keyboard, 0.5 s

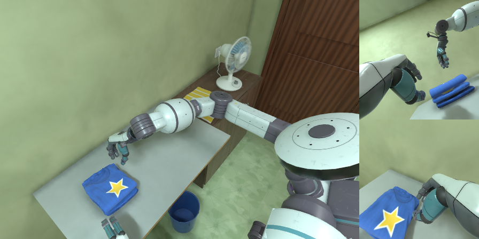R -283 799 591, -15 97 -22, -80 1 60, 38, tips 21 29 153, 30 87 155, 6 87 154. L -258 861 313, -56 39 73, 25 92 -29, 38, tips 21 -29 153, 30 -87 155, 6 -87 155. Camera 970, 0 69 73, 100 0 0

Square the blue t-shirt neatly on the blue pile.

L> d6 f5 s4 i2 j2
